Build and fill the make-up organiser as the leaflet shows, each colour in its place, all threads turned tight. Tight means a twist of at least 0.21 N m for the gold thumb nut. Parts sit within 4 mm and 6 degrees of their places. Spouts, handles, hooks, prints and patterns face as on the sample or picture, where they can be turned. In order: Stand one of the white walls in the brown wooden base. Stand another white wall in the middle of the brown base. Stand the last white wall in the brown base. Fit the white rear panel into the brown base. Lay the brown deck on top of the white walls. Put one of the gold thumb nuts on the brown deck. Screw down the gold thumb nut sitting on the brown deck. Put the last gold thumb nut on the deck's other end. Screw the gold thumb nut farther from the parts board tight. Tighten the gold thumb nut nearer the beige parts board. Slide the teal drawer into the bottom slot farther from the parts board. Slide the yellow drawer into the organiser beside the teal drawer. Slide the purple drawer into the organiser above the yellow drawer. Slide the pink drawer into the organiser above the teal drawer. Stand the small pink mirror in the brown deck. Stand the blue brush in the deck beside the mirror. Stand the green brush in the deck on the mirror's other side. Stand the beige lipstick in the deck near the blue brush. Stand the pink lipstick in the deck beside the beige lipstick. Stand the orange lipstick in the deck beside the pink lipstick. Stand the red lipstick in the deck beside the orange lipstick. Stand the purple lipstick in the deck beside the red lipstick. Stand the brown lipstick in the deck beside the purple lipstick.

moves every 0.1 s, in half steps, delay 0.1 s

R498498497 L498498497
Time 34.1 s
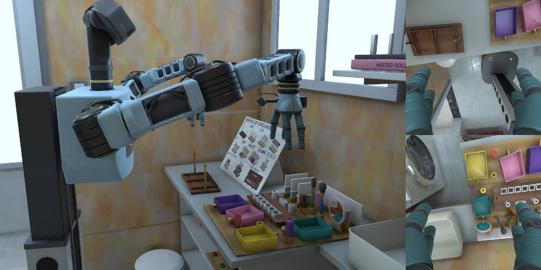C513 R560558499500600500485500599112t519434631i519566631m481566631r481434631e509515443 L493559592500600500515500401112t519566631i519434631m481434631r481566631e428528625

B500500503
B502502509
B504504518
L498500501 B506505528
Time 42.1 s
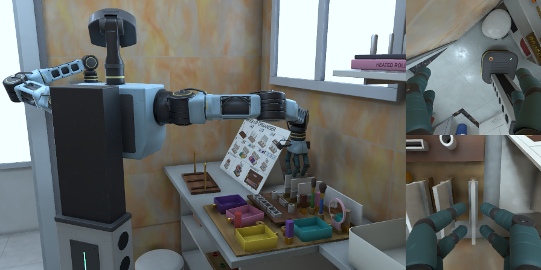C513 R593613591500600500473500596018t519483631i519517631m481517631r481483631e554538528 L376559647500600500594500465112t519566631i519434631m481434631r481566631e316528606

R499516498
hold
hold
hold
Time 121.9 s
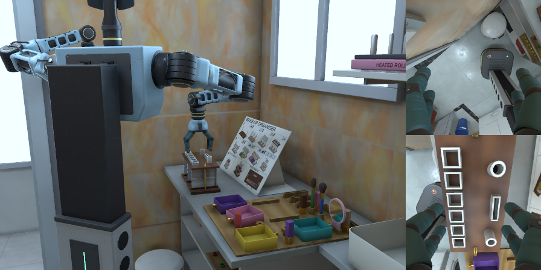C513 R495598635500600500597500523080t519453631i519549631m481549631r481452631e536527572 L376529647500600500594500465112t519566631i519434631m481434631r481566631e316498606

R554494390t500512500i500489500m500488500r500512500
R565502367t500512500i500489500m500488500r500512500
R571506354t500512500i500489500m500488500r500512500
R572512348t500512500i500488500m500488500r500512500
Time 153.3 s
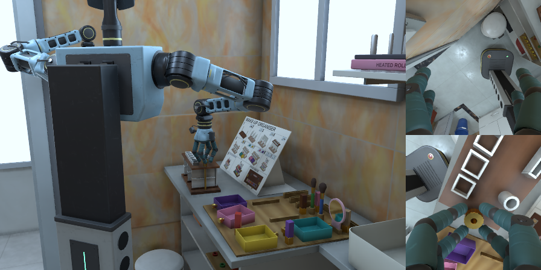C513 R502604609500600500565500576015t519485631i519516631m481515631r481485631e547532550 L376528647500600500594500465112t519566631i519434631m481434631r481566631e316498606

R501498497500450500500
hold
hold
hold
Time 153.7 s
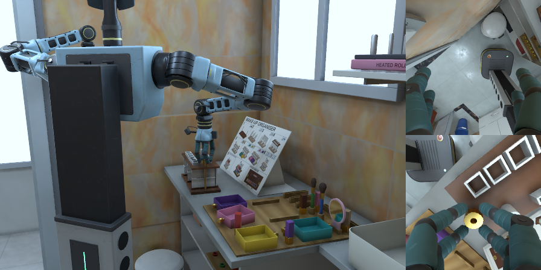C513 R502603609500600500539500592015t519485631i519516631m481515631r481485631e547531550 L376528647500600500594500465112t519566631i519434631m481434631r481566631e316498606

hold
R502500499500504500500t500504500i500495500m500495500r500504500
R502500499500508500500
R501500497500518500500t500504500i500495500m500495500r500505500
R499500498500532500500t500504500i500495500m500495500r500505500
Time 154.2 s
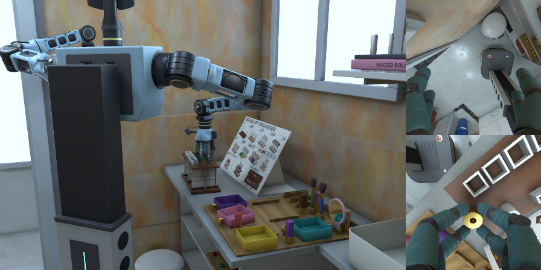C513 R502603609500600500541500591008t519488631i519512631m481512631r481488631e547531550 L376528647500600500594500465112t519566631i519434631m481434631r481566631e316498606

R499498498500566500500t500504500i500495500m500495500r500505500
R501498497500600500500t500504500i500495500m500495500r500505500
R501500497500624500500t500504500i500495500m500495500r500505500
R499500498502632499500t500502499i500497499m500496498r500503499
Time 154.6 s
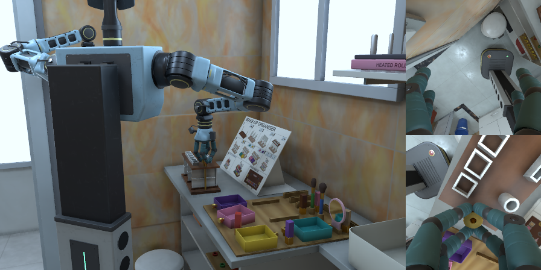C513 R502603609500600500574500567000t519492631i519507631m481508632r481493631e547532550 L376528647500600500594500465112t519566631i519434631m481434631r481566631e316498606

R499500498502636499500t500507496i500489494m500488493r500511494
R499500498500636500500t500512493i500482489m500480488r500518489
R499500498501636502500t500513493i500479488m500478487r500520488
R499498498501636502500
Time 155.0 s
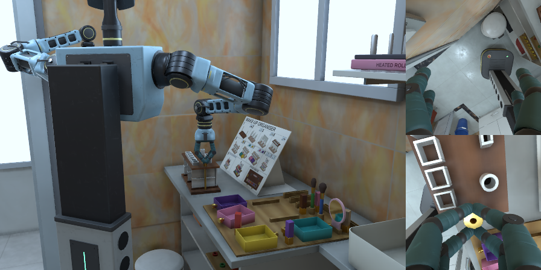C513 R502604609500600500600500494000t519494630i519505630m481506631r481495630e546534548 L376528647500600500594500465112t519566631i519434631m481434631r481566631e316498606

R499498498500636500500r500519489e498510497
R499498498500636500500
R499498498500636500500
R499498498500636500500
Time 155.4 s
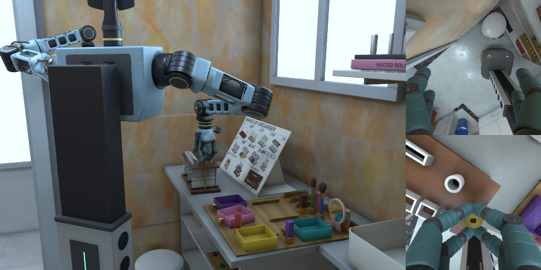C513 R502604609500600500565500424000t519494630i519504630m481506630r481495630e546537547 L376528647500600500594500465112t519566631i519434631m481434631r481566631e316498606

R499498498500638500500
R499498498500638500500
R499498498500636500500
R499498498500636500500
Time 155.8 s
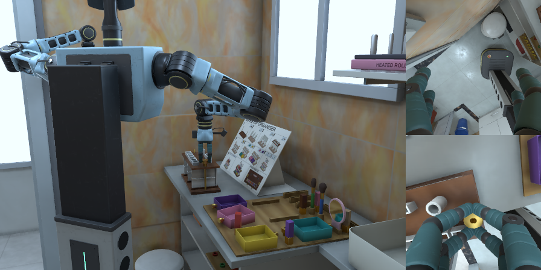C513 R502604609500600500490500400000t519494630i519504630m481506630r481495630e545539546 L376528647500600500594500465112t519566631i519434631m481434631r481566631e316498606

R499498498500636500500
R499498498500636500500
R499498498500636500500
R499500498500636500500
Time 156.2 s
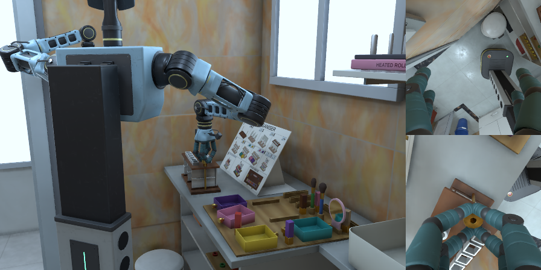C513 R502604609500600500422500438000t519494630i519504630m481506630r481495630e543543545 L376528647500600500594500465112t519566631i519434631m481434631r481566631e316498606

R499498498500636500500
R499498498500636500500e490516495
R501498497501638502500
R501498497501630502500
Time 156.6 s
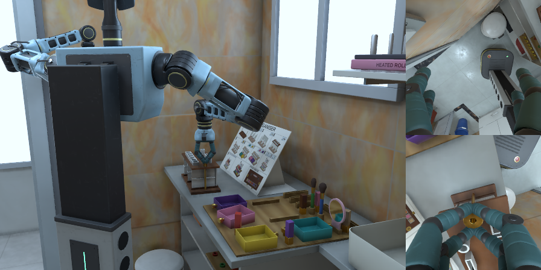C513 R502604609500600500401500513000t519494630i519504630m481506630r481495630e541546543 L376528647500600500594500465112t519566631i519434631m481434631r481566631e316498606

R501498497500592500500
R499498498500548500500
Rt500510495i500484491m500482490r500516491
R501498497500504500500t500508496i500487493m500485492r500513493
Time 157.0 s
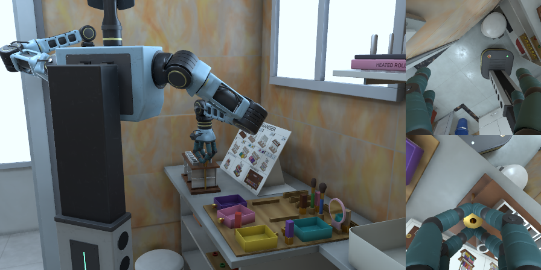C513 R502604609500600500419500559000t519494630i519504630m481506630r481495630e540549542 L376528647500600500594500465112t519566631i519434631m481434631r481566631e316498606

hold
hold
R501498497500494500500t500503499i500496498m500494497r500505498
R501498497500482500500t500498501i500503501m500502501r500497501
R501498497500444500500t500492501i500510501m500509501r500491501
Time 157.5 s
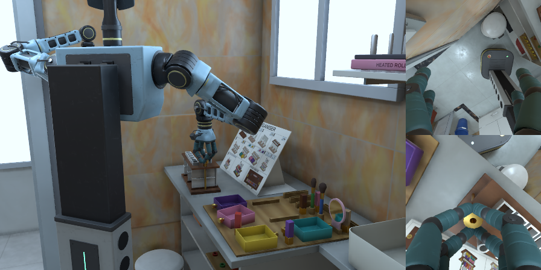C513 R502604609500600500419500558000t519493630i519505630m481507631r481495630e540549542 L376528647500600500594500465112t519566631i519434631m481434631r481566631e316498606

R499500498500404500500i500510501r500491501
R499500498500376500500i500510500m500507500r500491500
R499500498500364500500i500504500m500503500r500496500
R502498499500362500500
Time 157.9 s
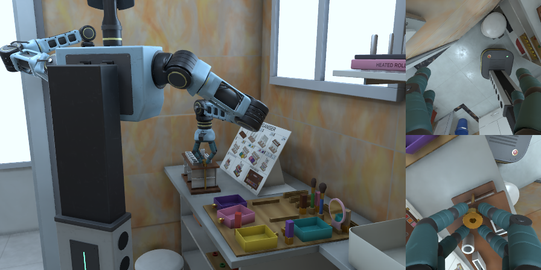C513 R502604609500600500400500508014t519485631i519515631m481515631r481485631e541547543 L376528647500600500594500465112t519566631i519434631m481434631r481566631e316498606

R501498497500360500500
R501500497500360500500
R501500497502360499500
R501498497500360500500
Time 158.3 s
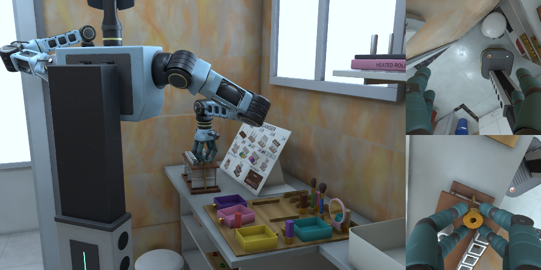C513 R502604609500600500427500432014t519485631i519516631m481515631r481485631e543543545 L376528647500600500594500465112t519566631i519434631m481434631r481566631e316498606

R501498497500360500500
R501498497500360500500
R501500497500362500500
R501500497500362500500
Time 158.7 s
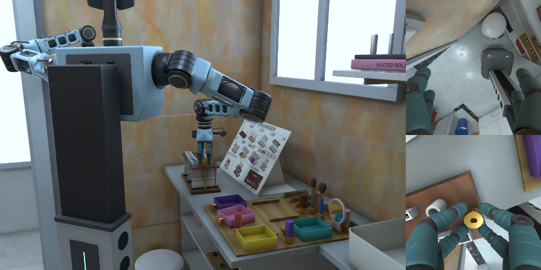C513 R502604609500600500500500400014t519485631i519516631m481515631r481485631e544540546 L376528647500600500594500465112t519566631i519434631m481434631r481566631e316498606

R499500498500360500500
R500498500500360500500
R501498497500360500500
R501498497501360502500
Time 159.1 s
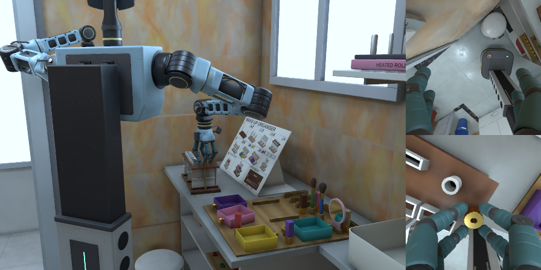C513 R502604609500600500573500432014t519485631i519516631m481515631r481485631e545537547 L376528647500600500594500465112t519566631i519434631m481434631r481566631e316498606

R501500497501360502500
R501500497500360500500
R502498499502368499500
R501498497500406500500
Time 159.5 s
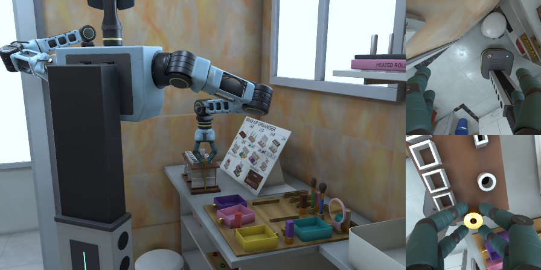C513 R502604609500600500600500507014t519485631i519516631m481515631r481485631e546535548 L376528647500600500594500465112t519566631i519434631m481434631r481566631e316498606

R501498497500450500500
hold
hold
hold
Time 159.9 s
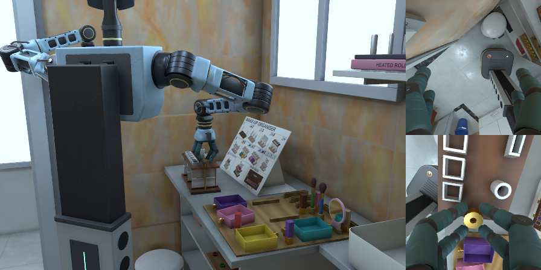C513 R502604609500600500592500538014t519485631i519516631m481515631r481485631e547533549 L376528647500600500594500465112t519566631i519434631m481434631r481566631e316498606

hold
R499500498500504500500t499505500i500495500m500494500r500505500
R499498498500510500500
R499498498500518500500t500505500i500495500m500494500r500505500
R499498498501532502500t500505500i500495500m500494500r500505500
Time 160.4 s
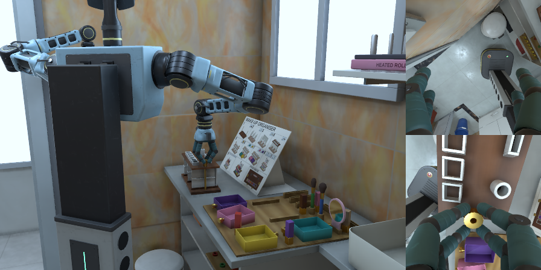C513 R502604609500600500594500535007t518489631i519512631m481511631r481488631e546533549 L376528647500600500594500465112t519566631i519434631m481434631r481566631e316498606

R501500497501566502500t500505500i500495500m500494500r500505500e500500500
R501500497500602500500t500505500i500495500r500505500
R501500497500626500500t500501499i500498499m500496498r500502499
R499500498500636500500t500506496i500491495m500488494r500509495
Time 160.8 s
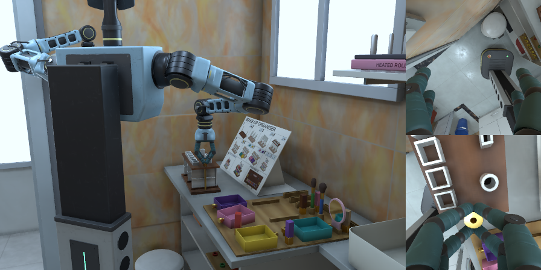C513 R502604609500600500600500494000t519493632i519508631m481508632r481492632e547534548 L376528647500600500594500465112t519566631i519434631m481434631r481566631e316498606

R499500498500640500500t500511494i500483491m500481489r500517491
R499500498500640500500t500514492i500479488m500477486r500521488
R499498498500640500500
R499498498500640500500t500513493
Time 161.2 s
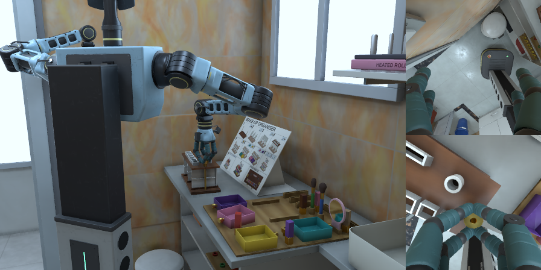C513 R502604609500600500564500423000t519495630i519505630m481506631r481495630e546536547 L376528647500600500594500465112t519566631i519434631m481434631r481566631e316498606

R499498498500640500500
R499498498500640500500
R499498498500640500500
R499498498500640500500
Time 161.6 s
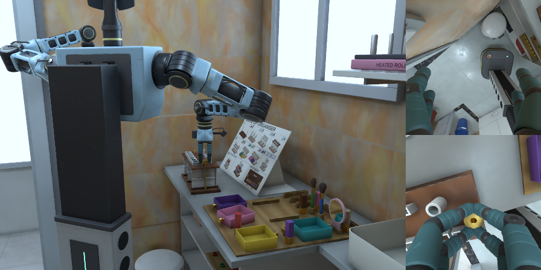C513 R502604609500600500487500401000t519495630i519506630m481506631r481495630e545540546 L376528647500600500594500465112t519566631i519434631m481434631r481566631e316498606

R499498498500640500500
R499498498500640500500
R499498498500640500500
R499498498500640500500e492516495
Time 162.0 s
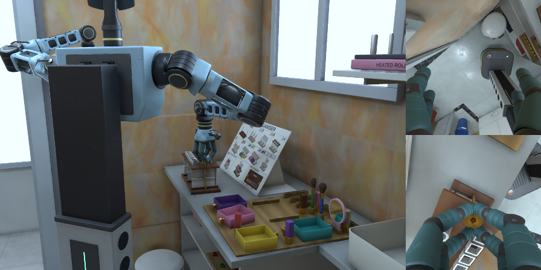C513 R502604609500600500418500442000t519495630i519505630m481506631r481495630e543543545 L376528647500600500594500465112t519566631i519434631m481434631r481566631e316498606

R499498498500640500500
R499498498500632500500
R499498498500594500500
R501498497500550500500m500480488
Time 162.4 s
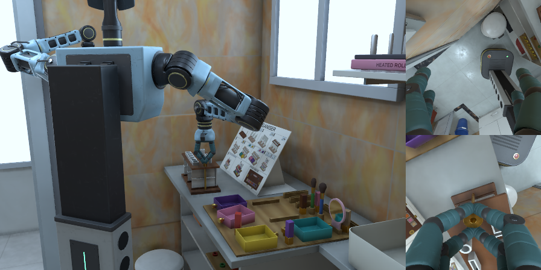C513 R502604609500600500402500518000t519495630i519505630m481504630r481497629e541546544 L376528647500600500594500465112t519566631i519434631m481434631r481566631e316498606

hold
Rt499508497i500487494m500486493r500510495
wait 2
Rt499505497i500491495m500489494r500508495
Rt499499499i500499498m500498497r500501498
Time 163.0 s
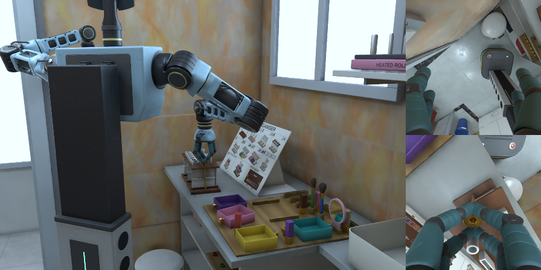C513 R502604609500600500405500531000t519496629i519503629m481503630r481497629e541547543 L376528647500600500594500465112t519566631i519434631m481434631r481566631e316498606

Rt499491501i500509501m500508500r500491501
Rt499489502i500512502m500512501r500488502
Rt499489502i500512502m500512502r500487503
Rt500494501i500510502r500490502
Rt500499501i500504501m500503501r500497501
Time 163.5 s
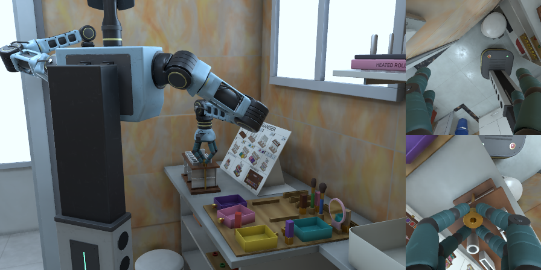C513 R502604609500600500405500531011t518486631i519513631m481513631r481487630e541547543 L376528647500600500594500465112t519566631i519434631m481434631r481566631e316498606

Rt500501500i500500501
Ri500498500r500502500
Rm500499500
R499492498
R501482497
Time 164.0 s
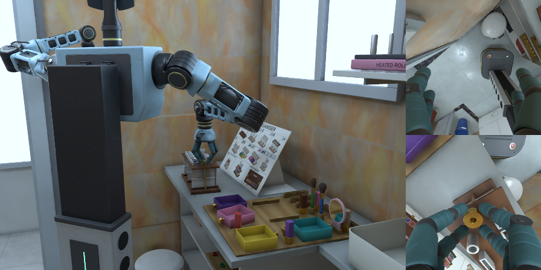C513 R502604609500600500405500531014t518485631i519515631m481515632r481485631e541547543 L376528647500600500594500465112t519566631i519434631m481434631r481566631e316498606

R503472493
R509468485
R524470463501494502500
R543478437501482502500
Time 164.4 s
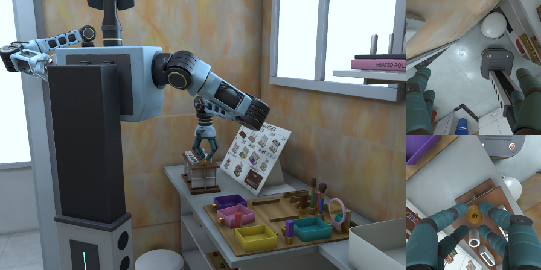C513 R503599608500600500405500531014t518485631i519515631m481515631r481485631e542546543 L376528647500600500594500465112t519566631i519434631m481434631r481566631e316498606

R564486410500462504500
R578494387500440507500
R586498374499424510500
R590502370499416510500
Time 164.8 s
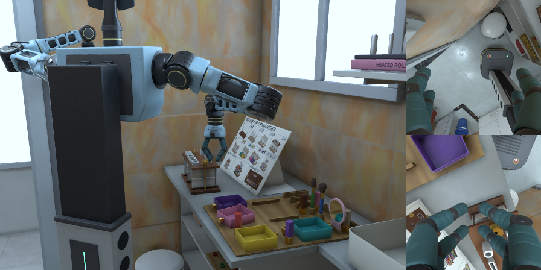C513 R513597593497600501400497507014t518485631i519515631m481515631r481485631e549535528 L376528647500600500594500465112t519566631i519434631m481434631r481566631e316498606

R590506370496414509500
R591510371496412509500
R591514371494412509500
R592520373493412507500
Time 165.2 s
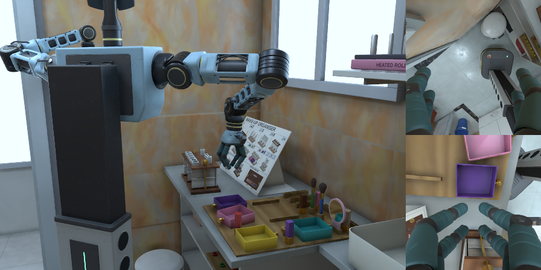C513 R528599571491600497410491457014t518485631i519515631m481515631r481485631e551508510 L376528647500600500594500465112t519566631i519434631m481434631r481566631e316498606

R592528373493412507500
R591536374492412505500
R588542373492412505500e488470489
R582544372490412504500
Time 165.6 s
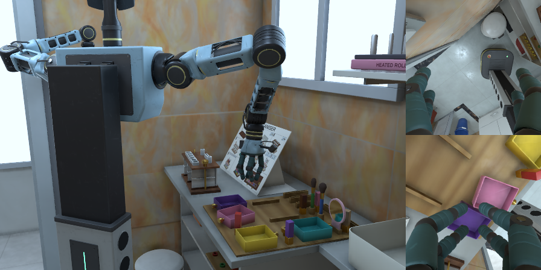C513 R543604549491599488443485419014t518485631i519515631m481515631r481485631e547493506 L376528647500600500594500465112t519566631i519434631m481434631r481566631e316498606

R577546371489412502500
R573548369490412499500
R566548376490416499500
R559546387490424499500
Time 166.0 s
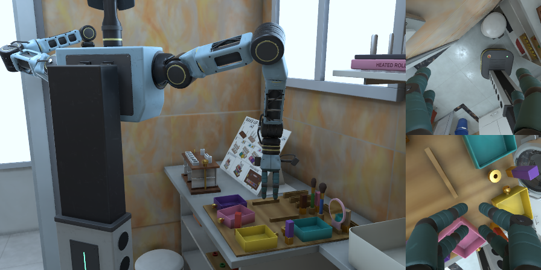C513 R557612527498598480490480403014t518485631i519515631m481515631r481485631e546490505 L376528647500600500594500465112t519566631i519434631m481434631r481566631e316498606

R545542410492438498500
R531534437493454497500
R515524464496472498500
R506512484
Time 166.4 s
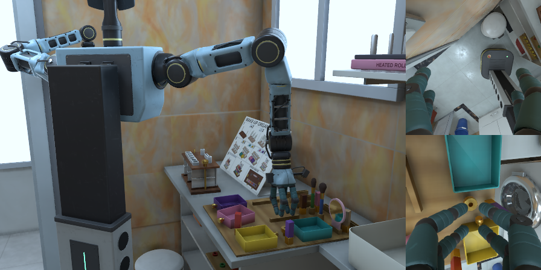C513 R565619513506597476523476406014t518485631i519515631m481515631r481485631e547493506 L376528647500600500594500465112t519566631i519434631m481434631r481566631e316498606

hold
R499500498
hold
hold
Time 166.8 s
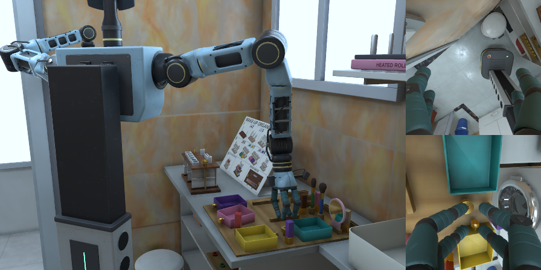C513 R566620511507597476526475407014t518485631i519515631m481515631r481485631e548494506 L376528647500600500594500465112t519566631i519434631m481434631r481566631e316498606

hold
hold
R497500499
hold
hold
R497498499
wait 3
R499512498
R499524498
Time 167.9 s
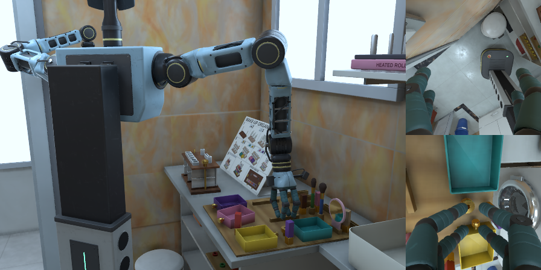C513 R565620512507597476526475407014t518485631i519515631m481515631r481485631e548494506 L376528647500600500594500465112t519566631i519434631m481434631r481566631e316498606

R499532498
R499534498502500499500
R500532500
R499530498
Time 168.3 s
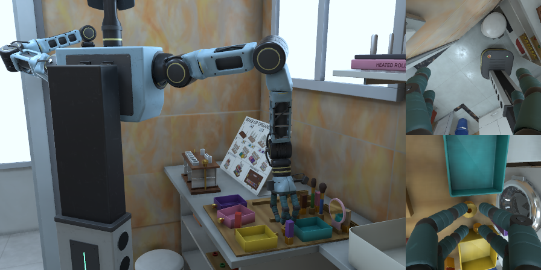C513 R565625512507597476526475407014t518485631i519515631m481515631r481485631e549498506 L376528647500600500594500465112t519566631i519434631m481434631r481566631e316498606

R500526500
R499524498
R499516498
R499512498
